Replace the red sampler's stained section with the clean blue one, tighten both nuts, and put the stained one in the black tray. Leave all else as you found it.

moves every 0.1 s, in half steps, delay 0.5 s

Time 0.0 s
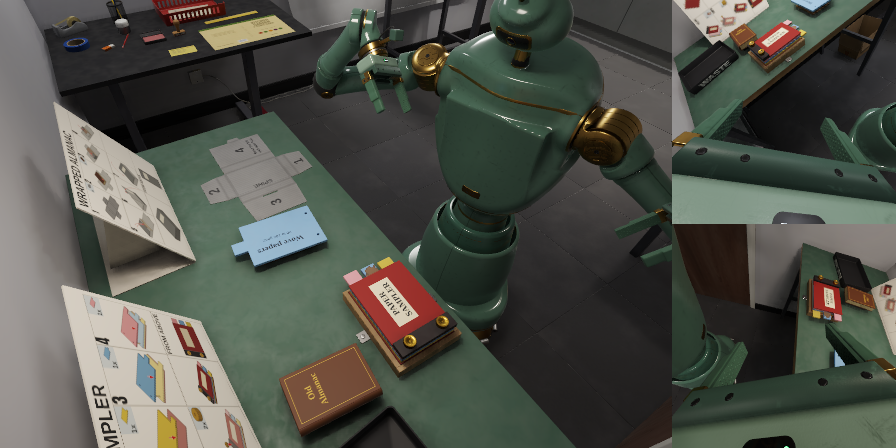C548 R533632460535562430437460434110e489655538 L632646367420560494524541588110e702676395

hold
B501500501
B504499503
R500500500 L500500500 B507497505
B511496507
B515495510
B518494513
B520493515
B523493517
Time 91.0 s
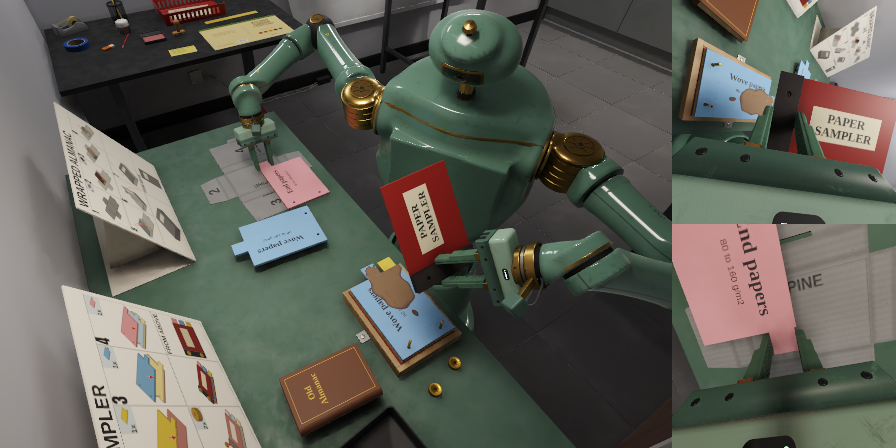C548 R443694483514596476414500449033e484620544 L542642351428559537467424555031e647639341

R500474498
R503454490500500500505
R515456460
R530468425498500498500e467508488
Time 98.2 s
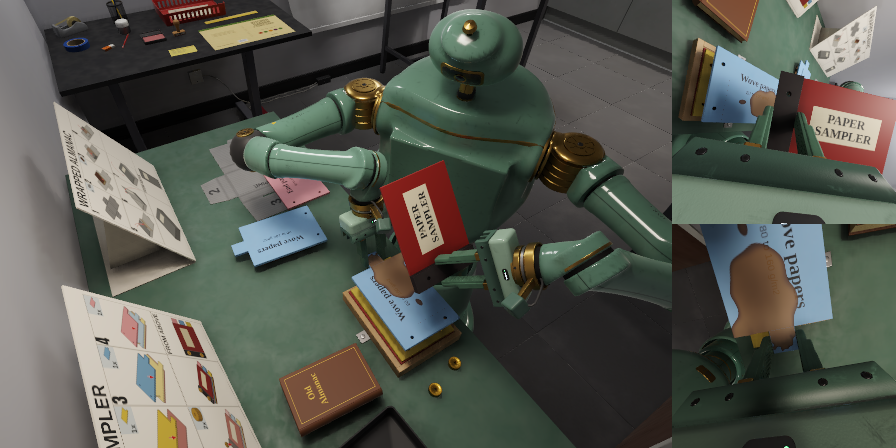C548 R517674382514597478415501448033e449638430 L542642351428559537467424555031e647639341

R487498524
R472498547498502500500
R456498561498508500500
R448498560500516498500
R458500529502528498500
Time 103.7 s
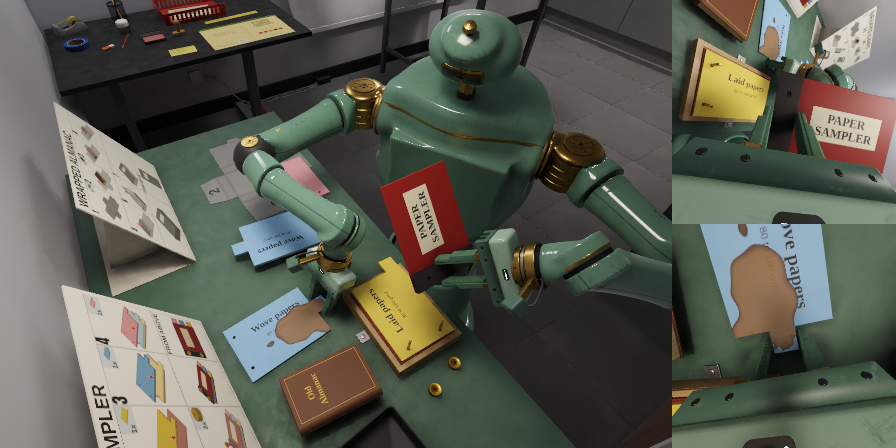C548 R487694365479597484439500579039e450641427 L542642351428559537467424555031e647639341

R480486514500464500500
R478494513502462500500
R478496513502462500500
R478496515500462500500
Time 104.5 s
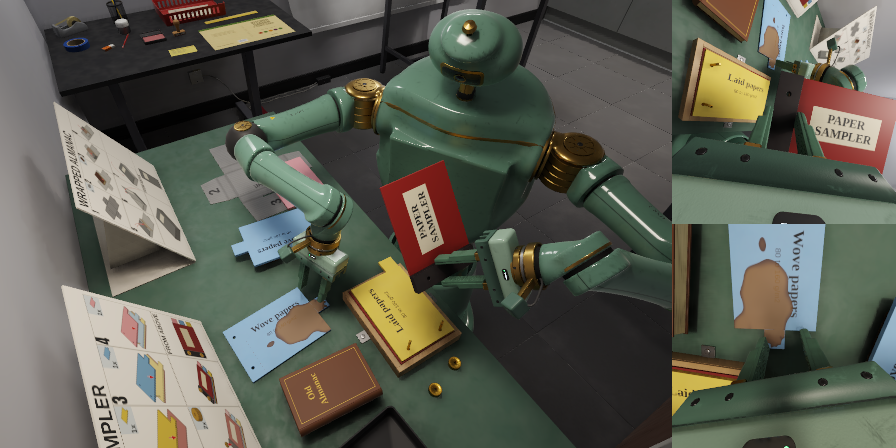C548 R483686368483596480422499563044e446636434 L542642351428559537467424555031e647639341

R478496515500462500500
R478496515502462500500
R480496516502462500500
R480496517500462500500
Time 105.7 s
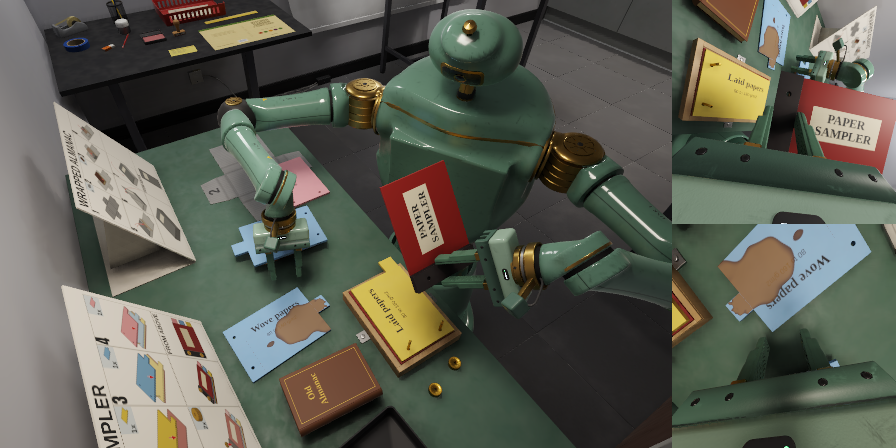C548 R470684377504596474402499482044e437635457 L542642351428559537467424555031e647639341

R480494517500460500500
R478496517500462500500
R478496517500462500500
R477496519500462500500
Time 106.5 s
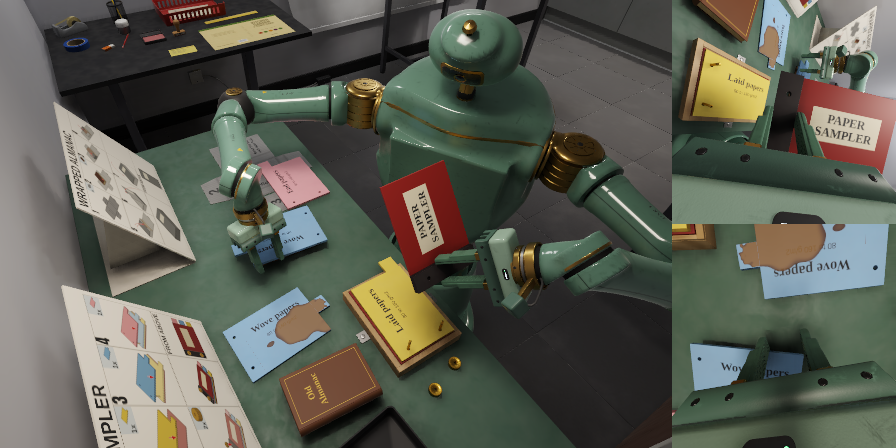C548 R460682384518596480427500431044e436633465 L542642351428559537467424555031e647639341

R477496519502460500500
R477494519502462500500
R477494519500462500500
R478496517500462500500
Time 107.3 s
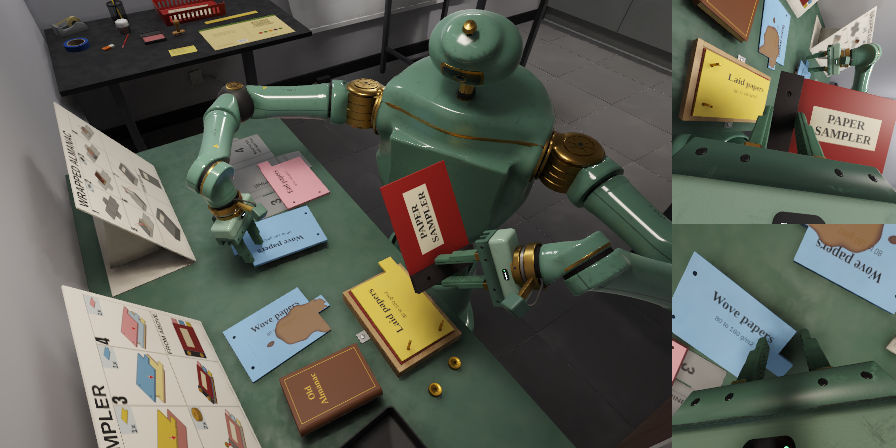C548 R451680391526596494476500403044e436631467 L542642351428559537467424555031e647639341

R476494517500462500500
R475496519502464500500
R480496516502468500500
R486496512500476500500
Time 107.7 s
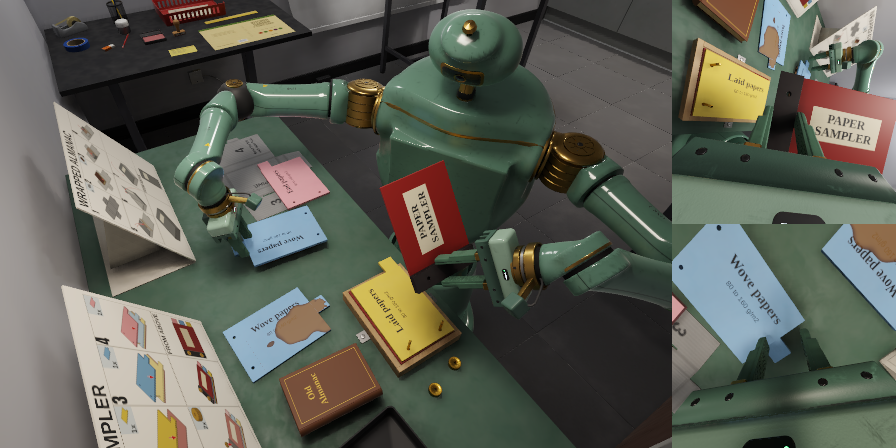C548 R445680395526597502508500400044e436629467 L542642351428559537467424555031e647639341

R491498507500486500500
hold
hold
hold
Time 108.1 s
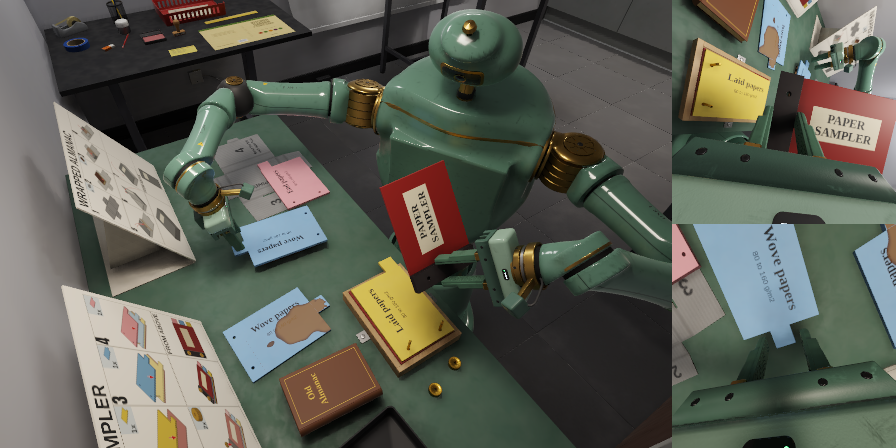C548 R440679399525597509535500406044e436626466 L542642351428559537467424555031e647639341

R502498502
hold
hold
hold
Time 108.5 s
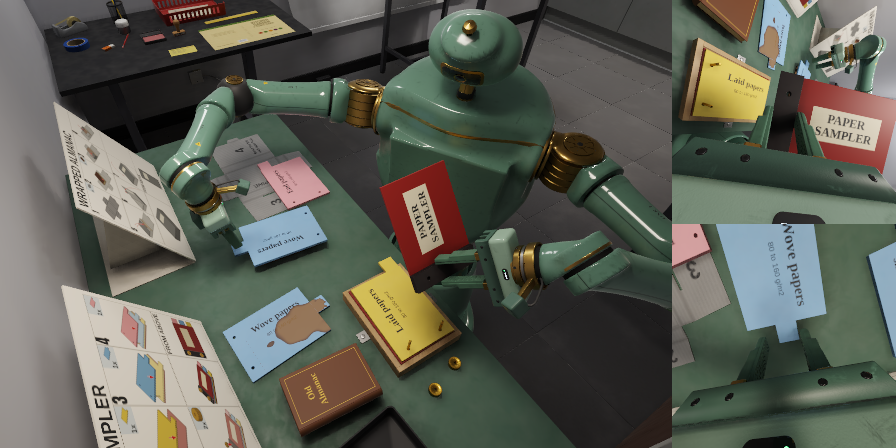C548 R438679400524596511543500410044e436626465 L542642351428559537467424555031e647639341

hold
R502518500
R506534499500500502500
R504540499
R502534500
R502524502500500500500
R502516500
R500508500
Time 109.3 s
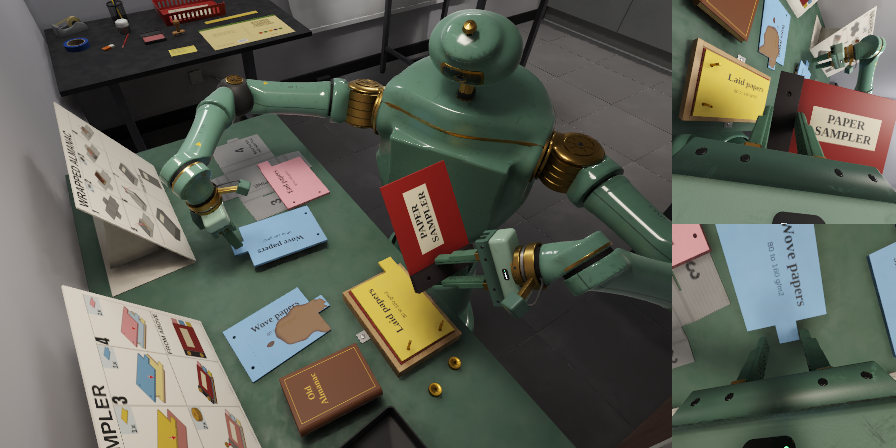C548 R438680400524597511543500410044e436626465 L542642351428559537467424555031e647639341

hold
hold
hold
R502498502500500500460
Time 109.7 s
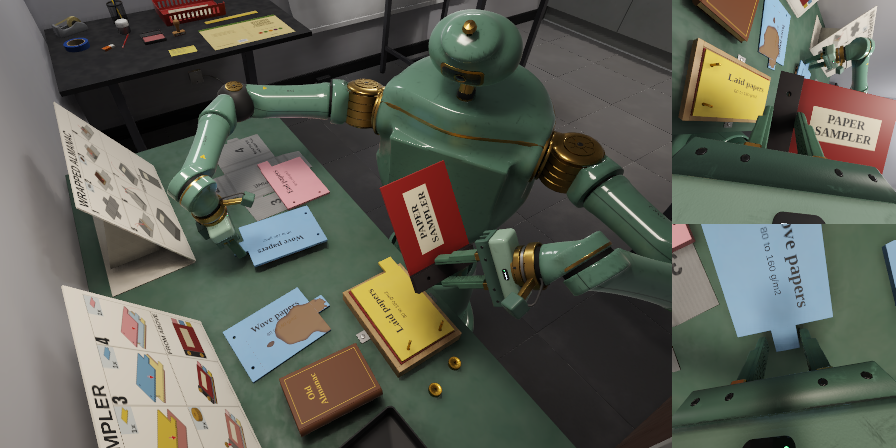C548 R439687400523597511543500410044e436629465 L542642351428559537467424555031e647639341

R502498502500500500460
R502500502500500500467
hold
hold
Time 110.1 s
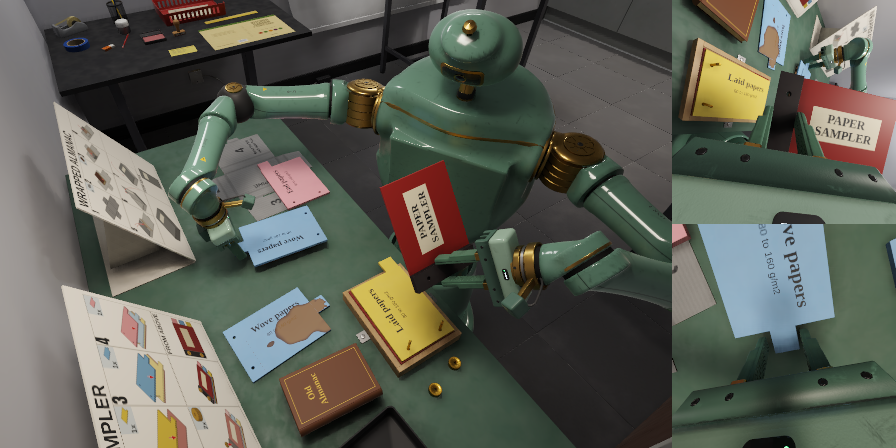C548 R439688400523597511543500410044e436630465 L542642351428559537467424555031e647639341

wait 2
R502478500
R502456500500502500500
R502442500500510498500
R504442501500518498500
R519454496500526500500
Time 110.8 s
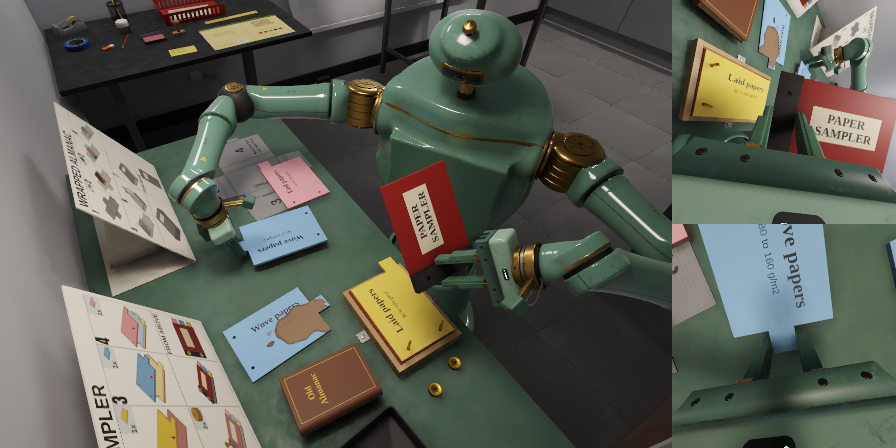C548 R439688400523597511543500410033e436630465 L542642351428559537467424555031e647639341

R539468493500532500500
R558482489500534500500
R568492489500534498500
R570498487498536498500
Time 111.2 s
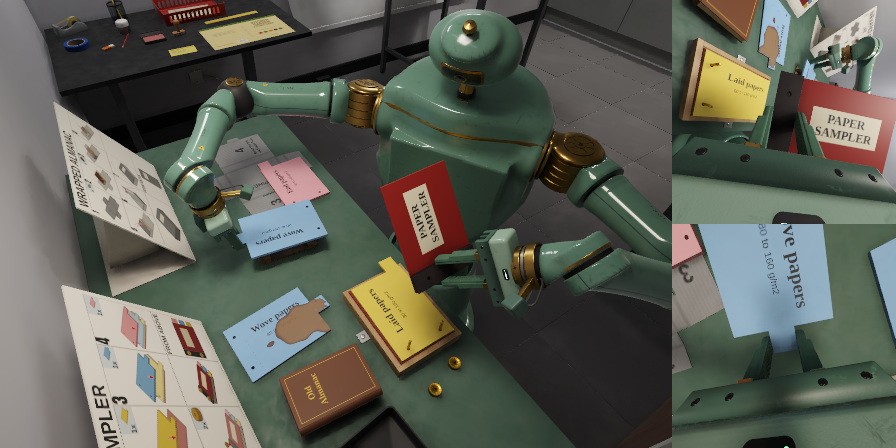C548 R439680400524597510538500408033e436627466 L542642351428559537467424555031e647639341

R572500487498536498500
R572498489498534498500
R572498487498534498500
R572498487498536498500e502500486
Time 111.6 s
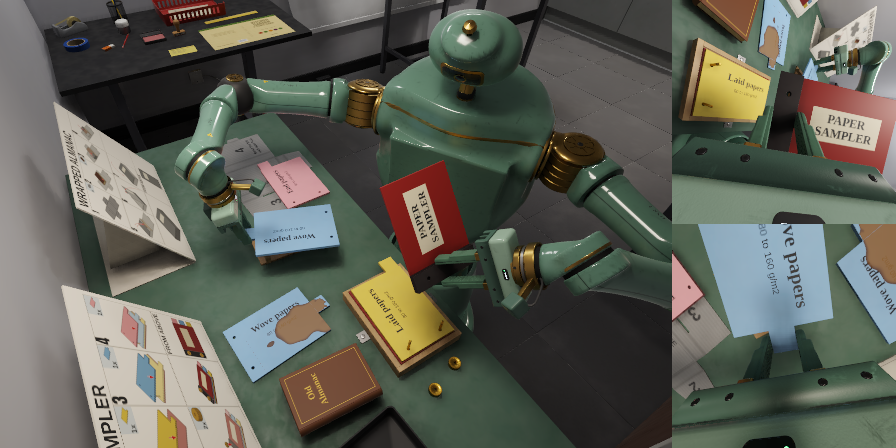C548 R448674398524597504515500401033e436626468 L542642351428559537467424555031e647639341

R572498487498536498500
R572498487498534498500
R572498487498534498500
R572498487498534498500
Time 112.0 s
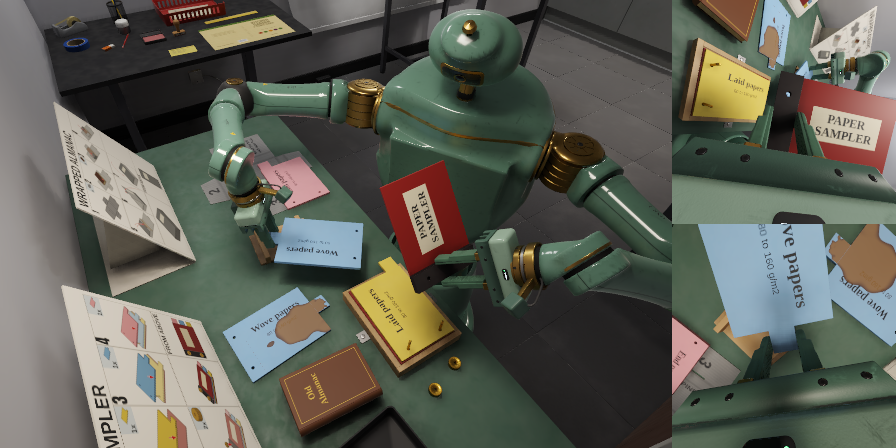C548 R463674395525597497489500401033e436628468 L542642351428559537467424555031e647639341

R572498487498534498500
R572498489498534498500
R572498489498536498500
R572498487498536498500
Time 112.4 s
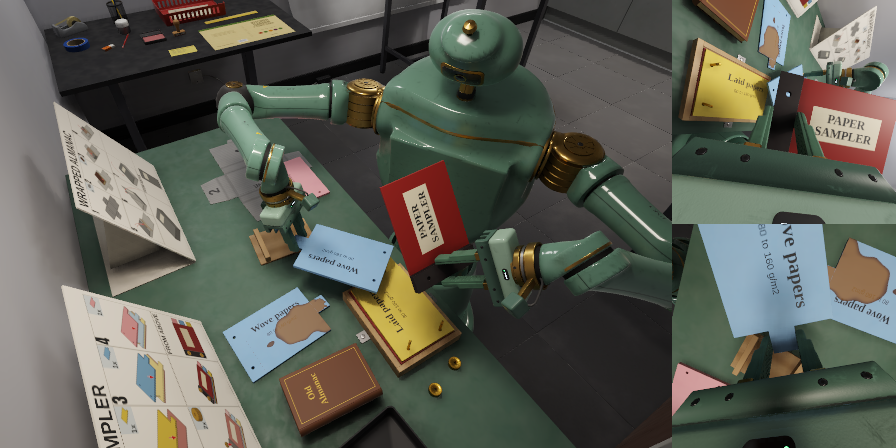C548 R478674393523597490463500407033e436629464 L542642351428559537467424555031e647639341

R572498487498534498500
R570498489498534498500
R564498490498532498500
R551496493500526498500
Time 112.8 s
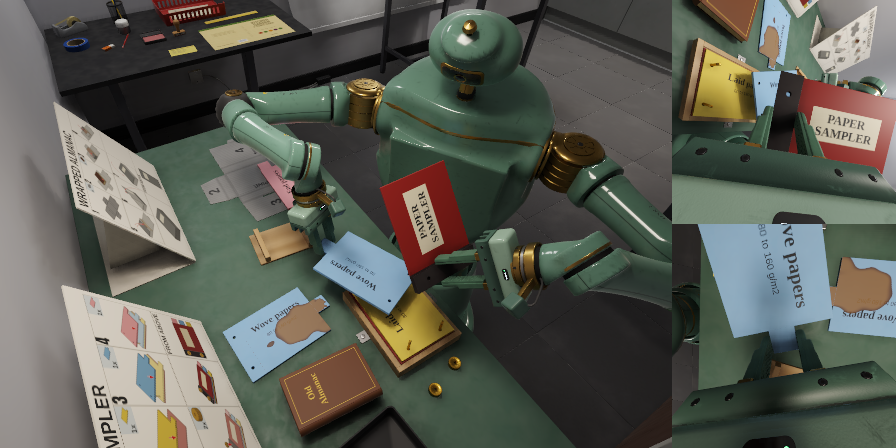C548 R491674390520597485442499418033e437630456 L542642351428559537466424555031e647639341

R537496495500518498500
R518498498
R506498501498502498500
hold
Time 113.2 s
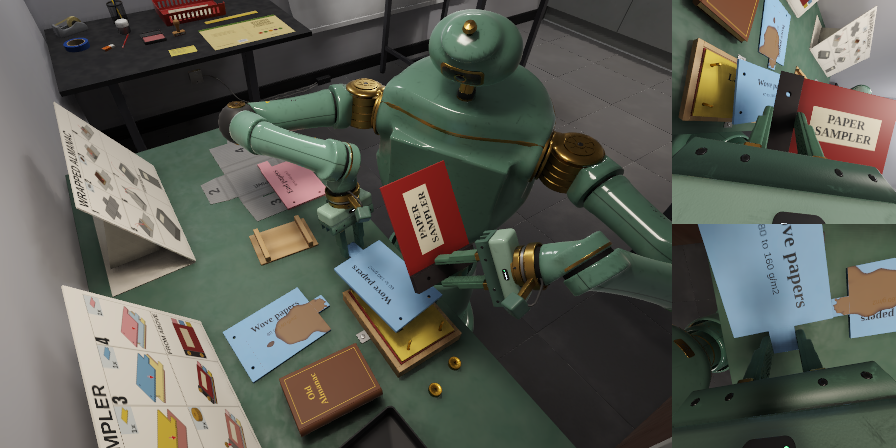C548 R507674387515597479421499439033e441630444 L542642351428559537466424555031e647639341

hold
R502498500498500500500
hold
hold
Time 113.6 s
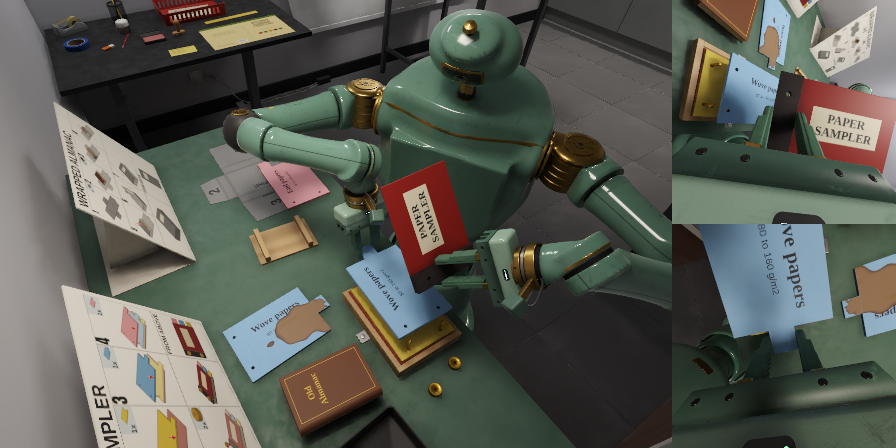C548 R514674386513597479415500448033e445629436 L542642351428559537467424555031e647639341

R500498502
hold
hold
R503504490
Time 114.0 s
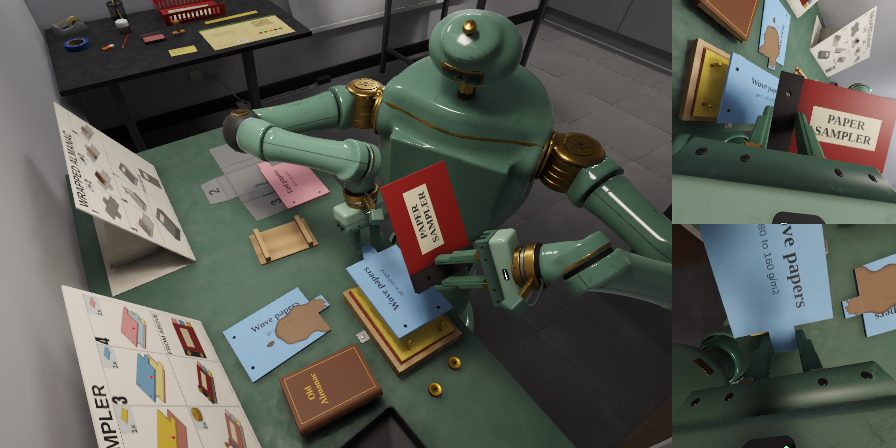C548 R514674386514597478415500448033e445630436 L542642351428559537467424555031e647639341

R509512479498498500500
R509514477
R507512481498498500500
R503510490
R503508496
R502504502
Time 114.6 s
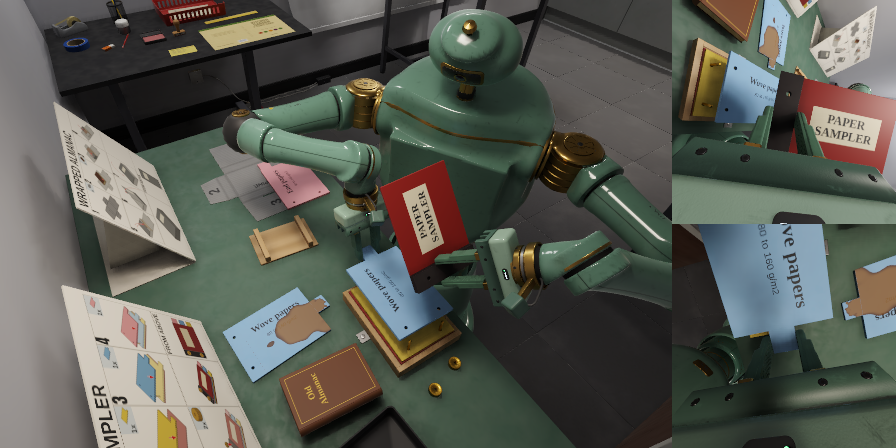C548 R514675385514597478415500448033e445630435 L542642351428559537466424555031e647639341

hold
R500500502
R500502500
R500508500
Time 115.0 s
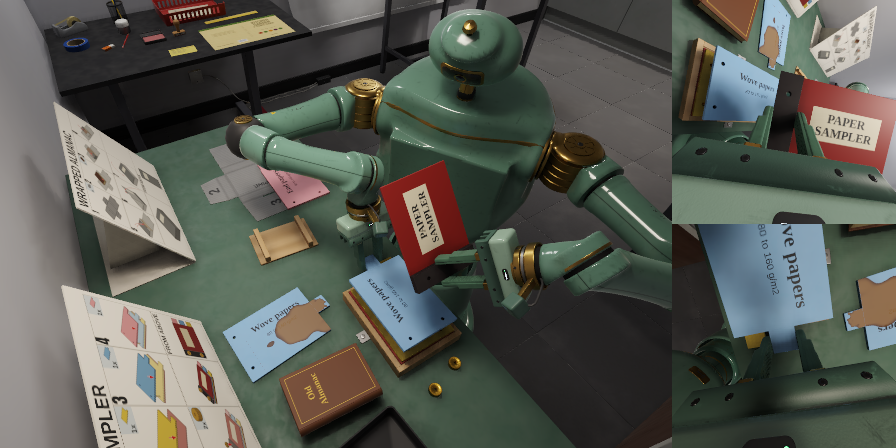C548 R515678381514596478415500447033e447632432 L542642351428559537467424555031e647639341

R502516500
R502522502
R502524502
R500520502
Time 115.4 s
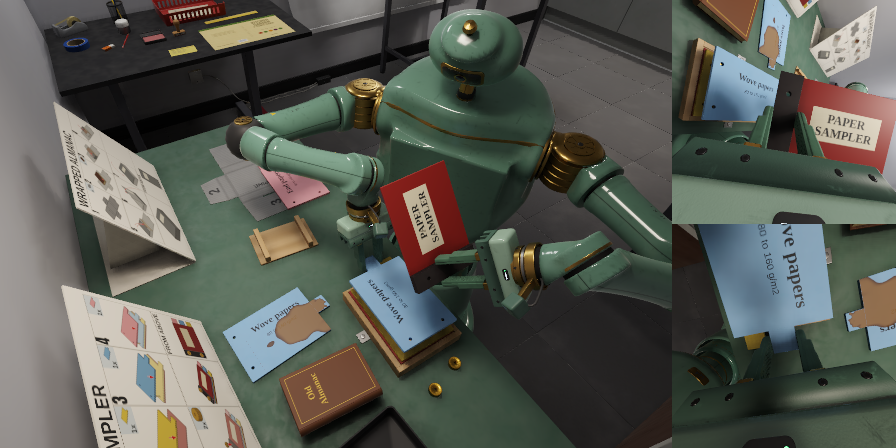C548 R515679381514596478415500447033e447632432 L542642351428559537467424555031e647639341

R500514500
hold
hold
R500498502
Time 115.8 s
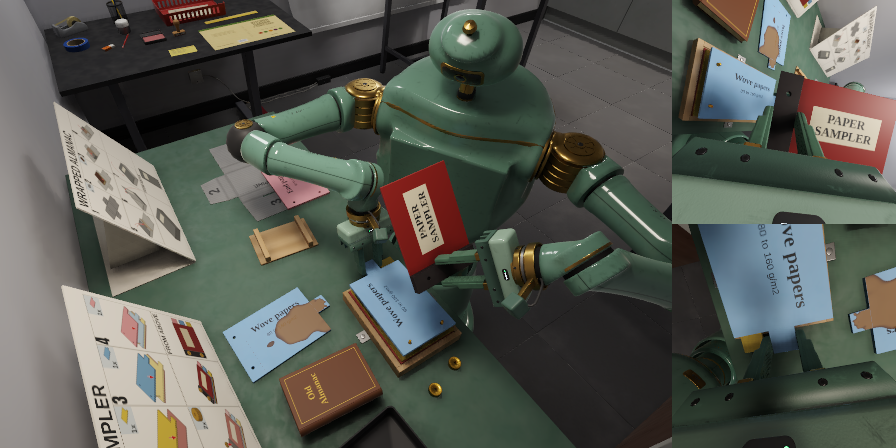C548 R515682381514597478415500447033e447634432 L542642351428559537467424555031e647639341

hold
R500500502500500500510
R500500502500500500506
hold
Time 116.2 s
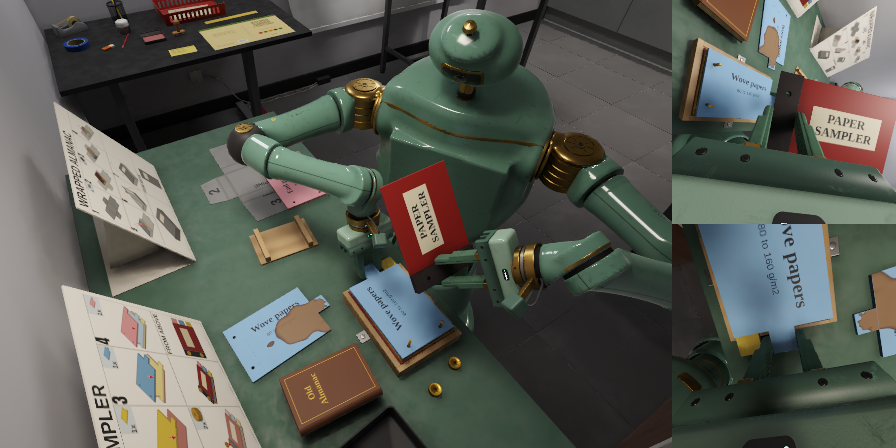C548 R515685381514596478415500447033e447636432 L542642351428559537467424555031e647639341

R502498500
R502494500
R498474502
R491454509500500500505
R464460530
R434478554498500498500
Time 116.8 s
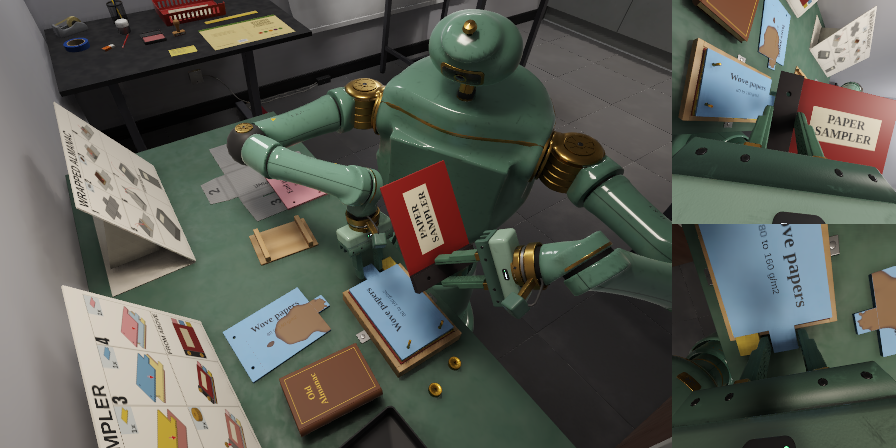C548 R515686381514597478415500447039e447636432 L542642351428559537467424555031e647639341

R419492566496500497500
R414498569
R414500569498500498500
R414500569498500498500
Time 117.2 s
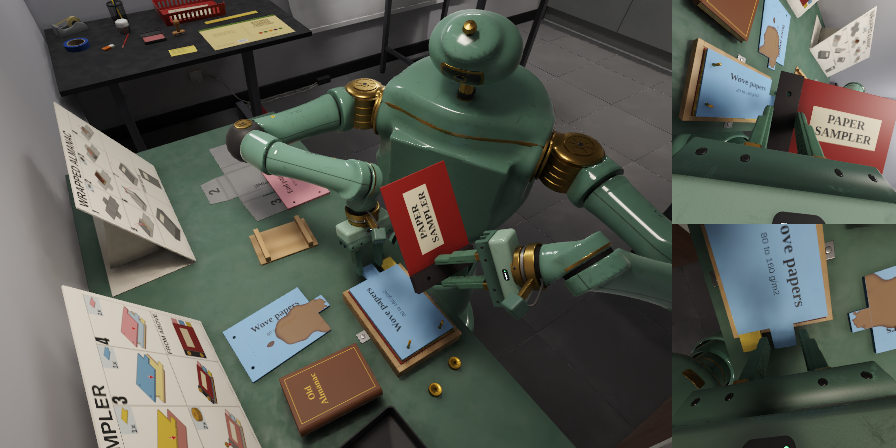C548 R515681382514596477415500447044e446633433 L542642351428559537467424555031e647639341

R414500569498502500500
R414500569498502500500
R416500572498500498500
R419500576498500498500
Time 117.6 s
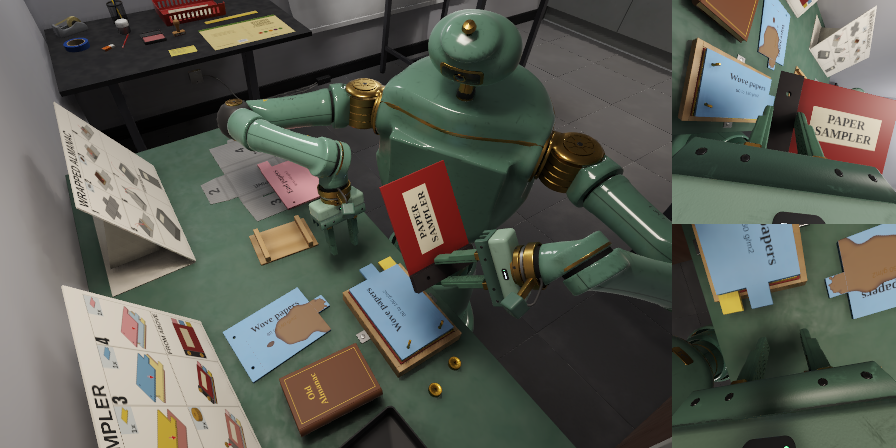C548 R499678394515596475415500447044e437633455 L542642351428559537467424555031e647639341

R427502581498500500500
R434504588498500500500
R447506596498500498500e568500614
R454508601e576504609
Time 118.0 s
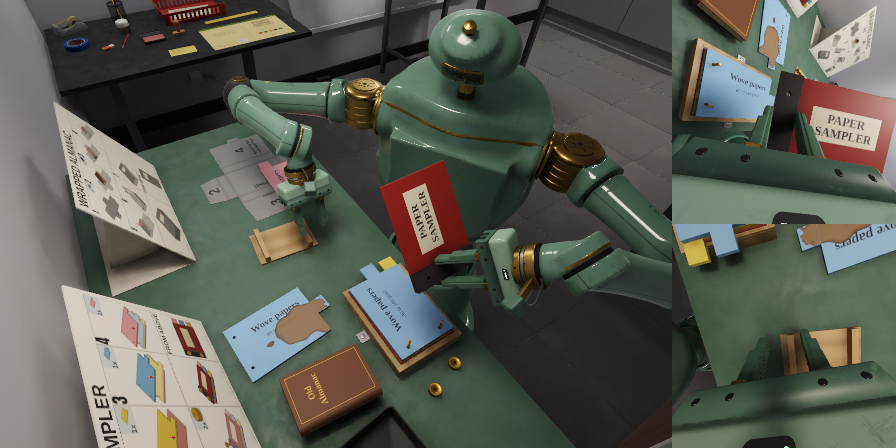C548 R481678408517595473415500448044e436634485 L542642351428559537467424555031e647639341

R460510604498502498500e584506596
R462510604
R462510604498500498500
R462510604
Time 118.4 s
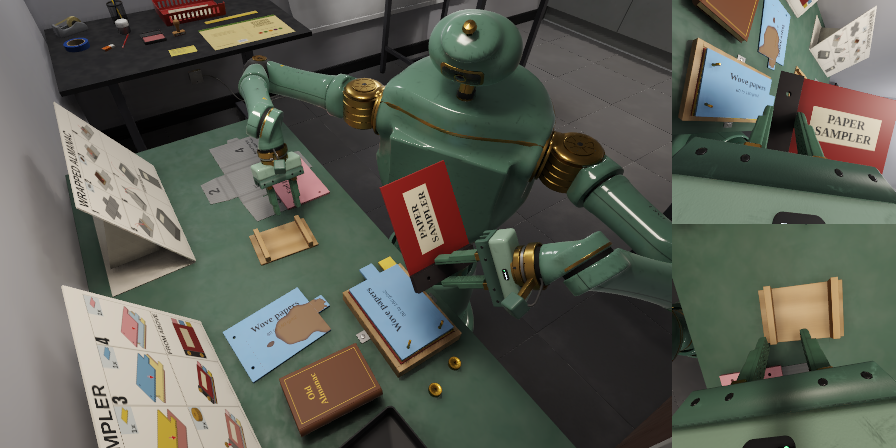C548 R466678425518594470415500448044e446634513 L542642351428559537467424555031e647639341

R462510604498500498500e579492547
R462508602e568492535
R463508600498500498500e557488526
R465508594e544484518
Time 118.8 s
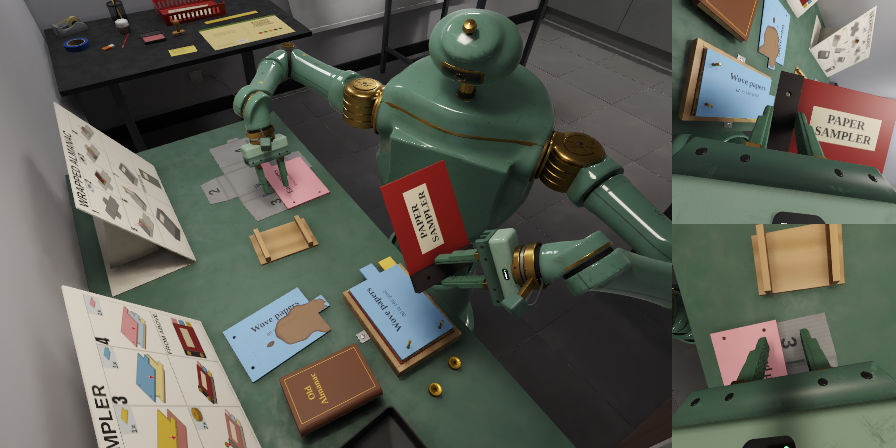C548 R458680443519593468414500448044e464634534 L542642351428559537467424555031e647639341

R472508577500502498500
R481506556
R488504531500500498500
hold
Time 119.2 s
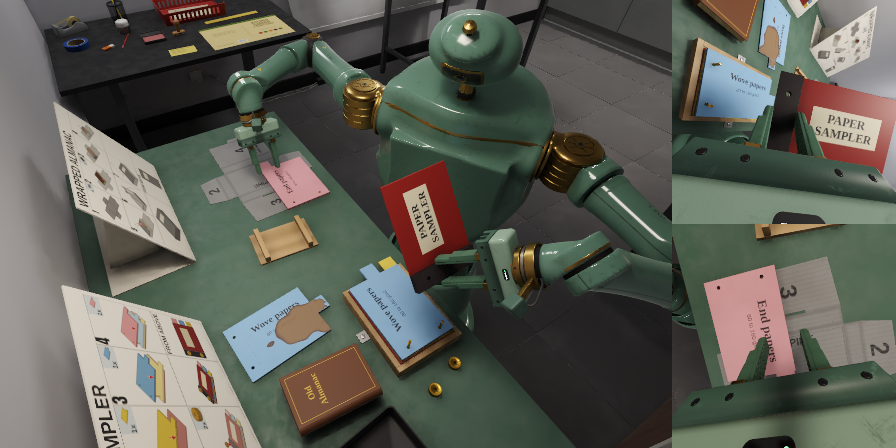C548 R449682467520591465414499448044e481633544 L542642351428559537467424555031e647639341

hold
hold
hold
hold
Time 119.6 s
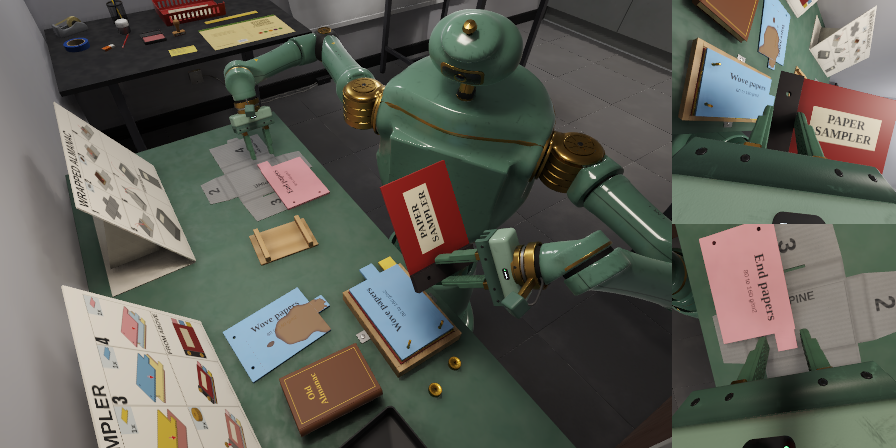C548 R443683483521591464414500449044e488630547 L542642351428559537467424555031e647639341

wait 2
R502504500505500505500
R504512499511500508500
R504514497513500508500
R504516497513500508500
R502516498513500510500
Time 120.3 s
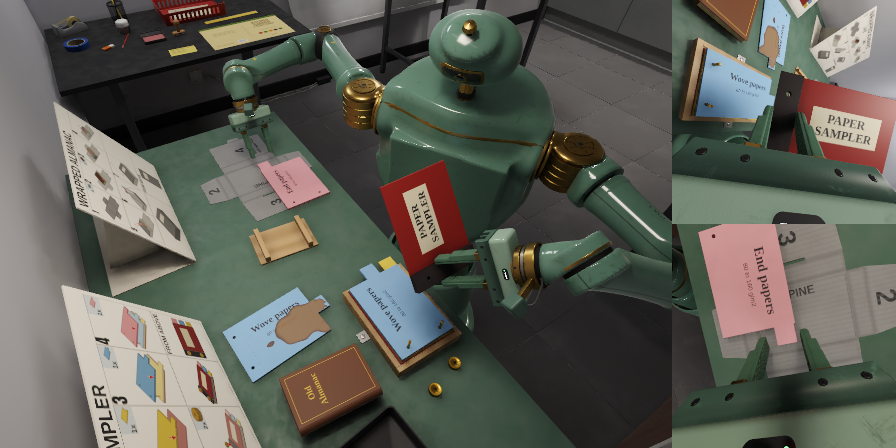C548 R442684484522591464414500449044e488629547 L542642351428559537467424555031e647639341

R502518498511500508500
R504524501507500505500
R502526500504500503500e496510499
R502522502e498512500
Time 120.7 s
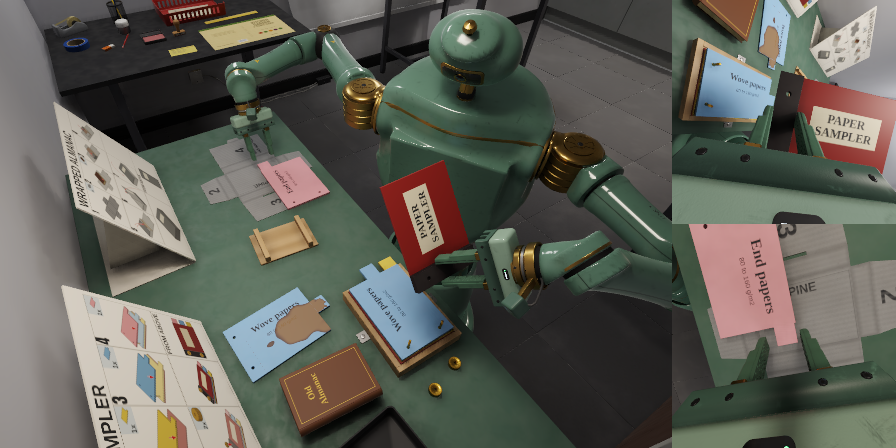C548 R443685484519593468414500449044e488629547 L542642351428559537467424555031e647639341

R502516500
hold
R500502500
hold
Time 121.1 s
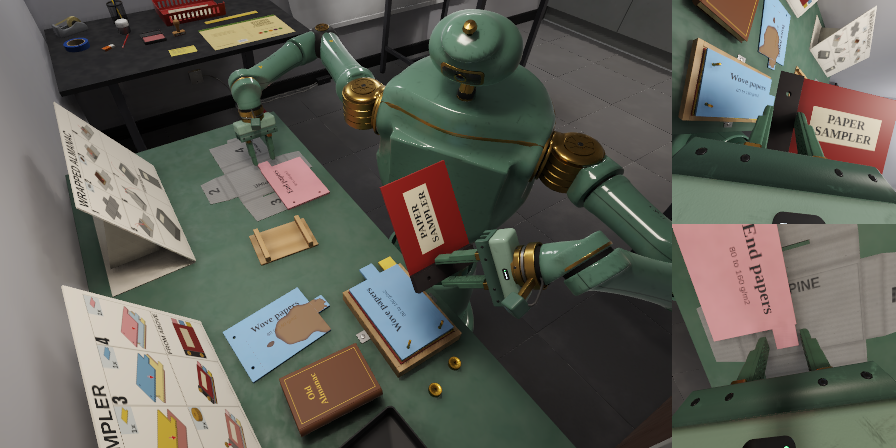C548 R443690483513596477414500449044e487628546 L542642351428559537467424555031e647639341

hold
hold
R500498502502500500460
R500498502502500500460
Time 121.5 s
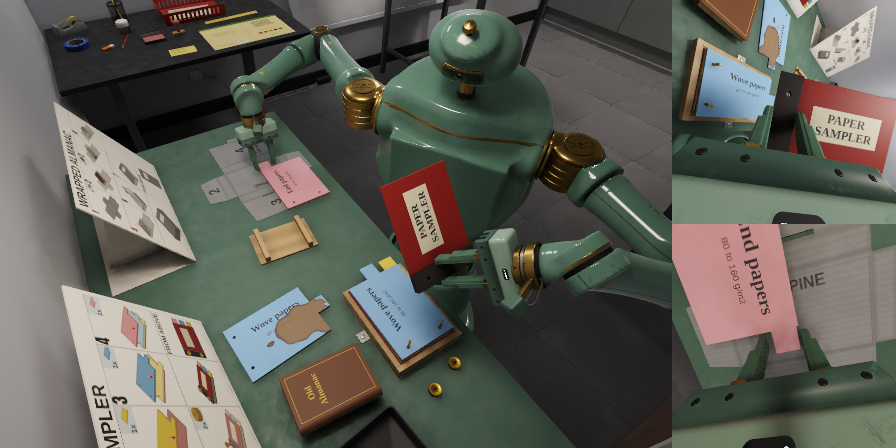C548 R444694483513597478414500449044e486629547 L542642351428559537467424555031e647639341

R500500500500500500465
hold
hold
hold
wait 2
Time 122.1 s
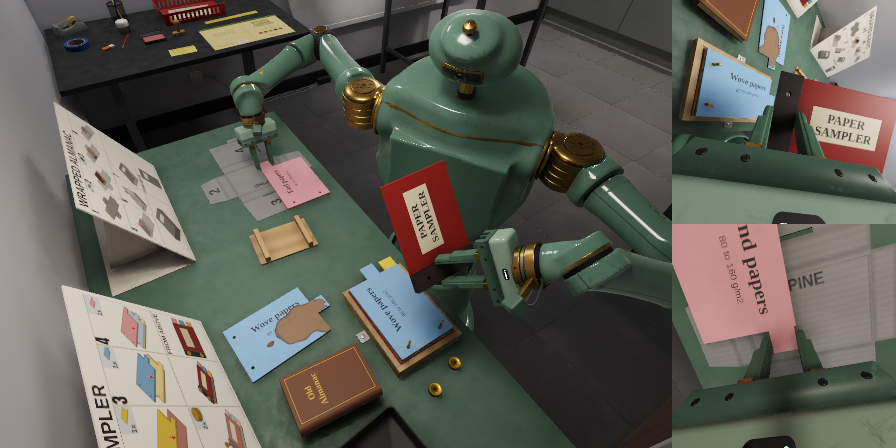C548 R443694483513597478414500449033e486629546 L542642351428559537467424555031e647639341

hold
R502478500
R503456496
R507450475
R515454449e471502488
R520458424
R524460406
R527462399
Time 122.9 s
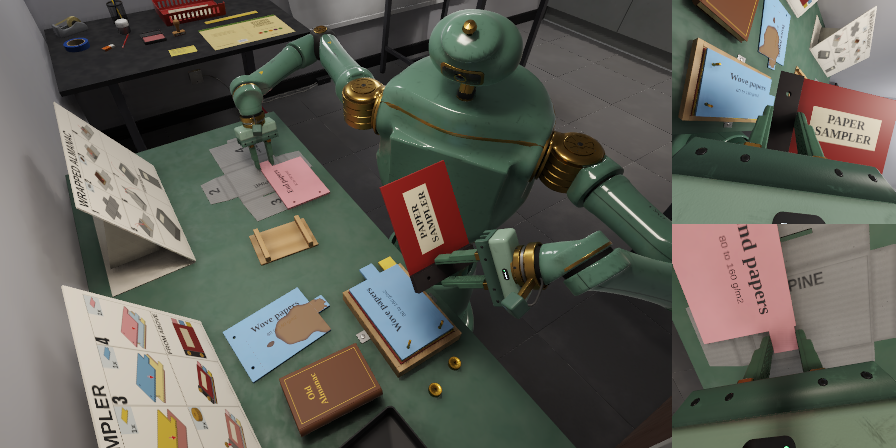C548 R443692483513597478414500449033e486629546 L542642351428559537466424555031e647639341

R529460399496498497500
R529460399e415518438
R529460399
R530460397
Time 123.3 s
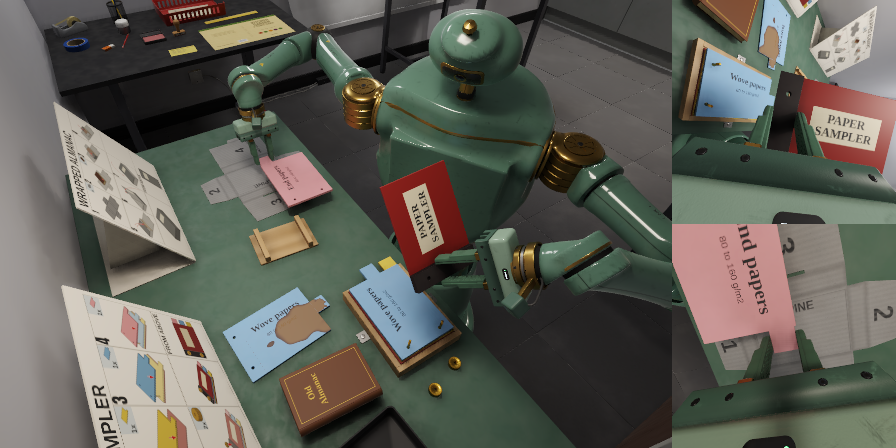C548 R446682474512597479414500449033e481628544 L542642351428559537466424555031e647639341

R529462399
R531462399
R535466400496500499500
R545478403
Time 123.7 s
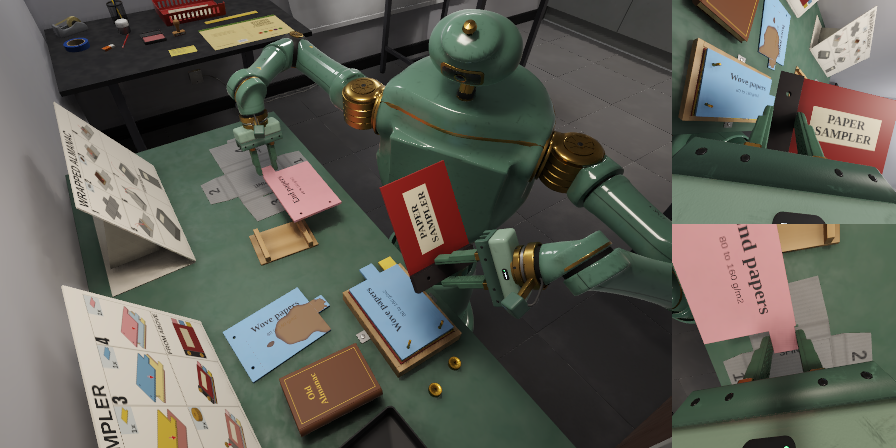C548 R452674453513597479414500449033e464629534 L542642351428559537466424555031e647639341

R559490407
R569504416e470510389
R577516423e482506393
R580520426
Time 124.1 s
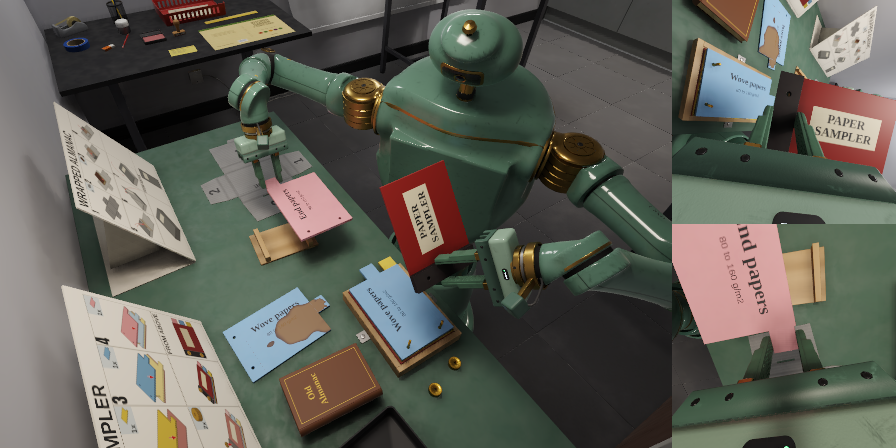C548 R458666432513597479414501449033e446632513 L542642351428559537466424555031e647639341

R582522428496498497500
R582524428
R580522428
R578520430
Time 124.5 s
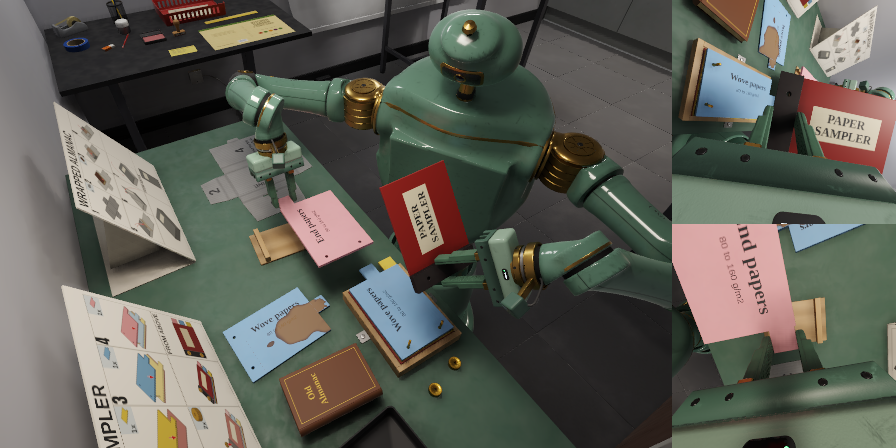C548 R469664412513597479414500449033e437634487 L542642351428559537466424555031e647639341

R575520433
R559518447498498500500
R543512463
R521504481
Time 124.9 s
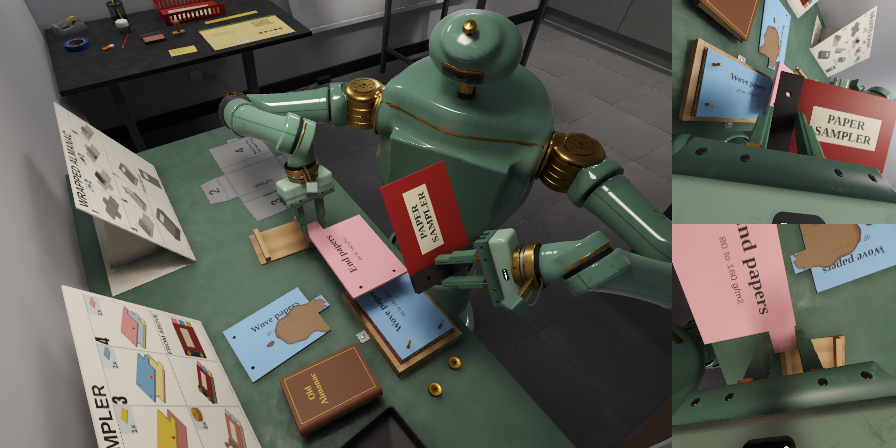C548 R486669397513597478414500449033e436637463 L542642351428559537466424555031e647639341

R507500495
hold
R500500502498500498500
hold
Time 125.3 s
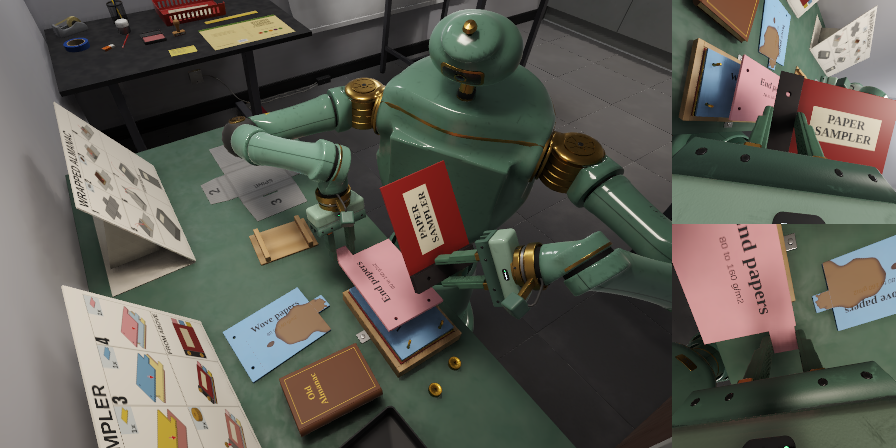C548 R501673383513597479414500448033e442639441 L542642351428559537466424555031e647639341

hold
hold
hold
hold
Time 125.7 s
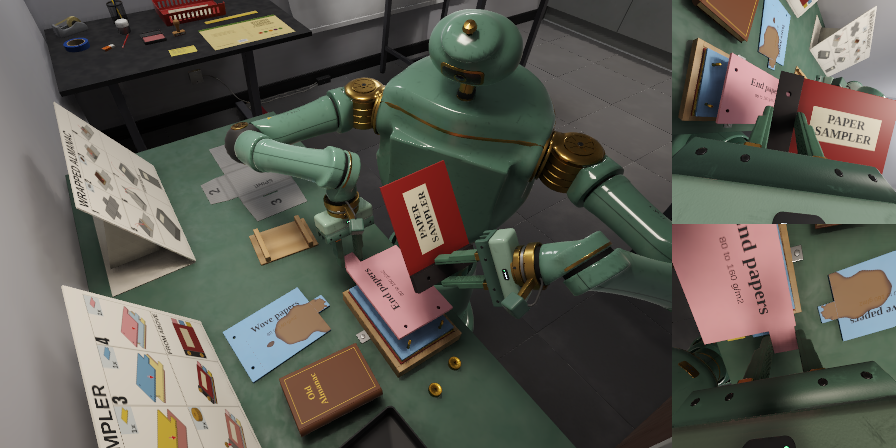C548 R504674380513597478415500448033e444639438 L542642351428559537467424555031e647639341

R503502490
R509508479498498500500
R511510477
R509510481
R505508491
R503506496500498498500
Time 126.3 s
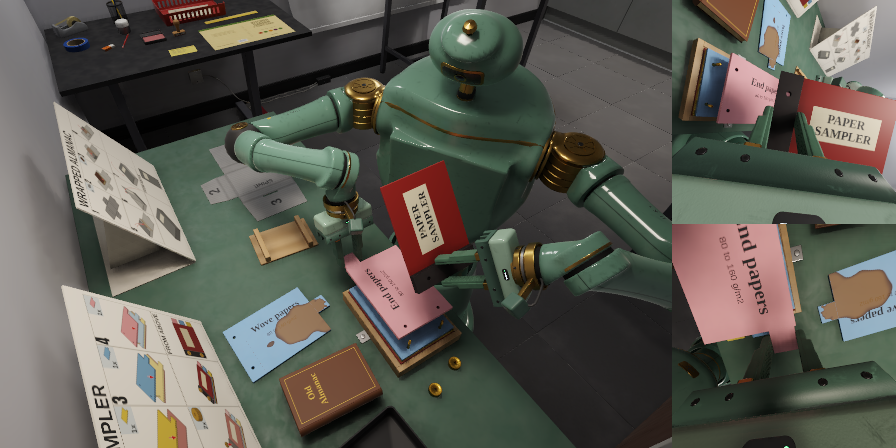C548 R504674380513597478415500448033e444640438 L542642351428559537467424555031e647639341

R500504500
R500502502
R502500502
R502502500
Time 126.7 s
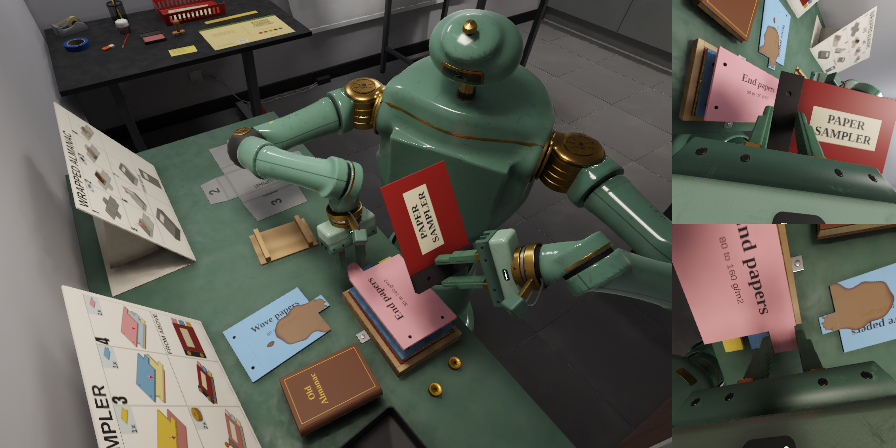C548 R506677376513597478415500447033e446641435 L542642351428559537467424555031e647639341

R502512500
R500520502
R500524502
R500522502
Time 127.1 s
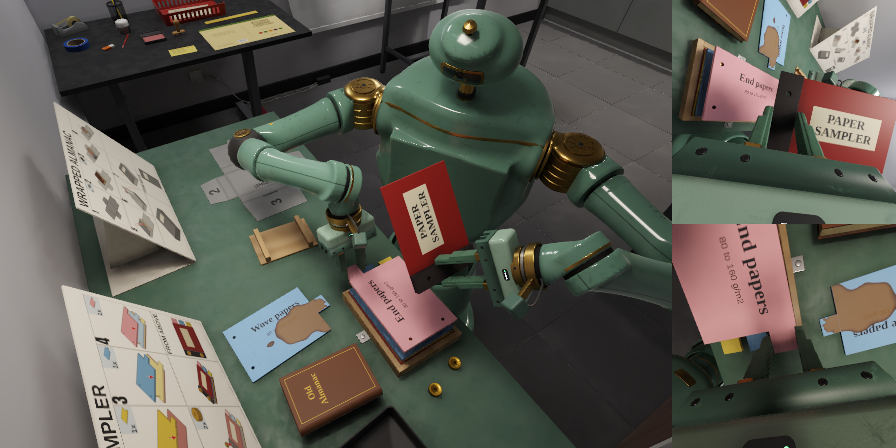C548 R506678375514596478415500447033e446642435 L542642351428559537467424555031e647639341

hold
R502502502
hold
hold
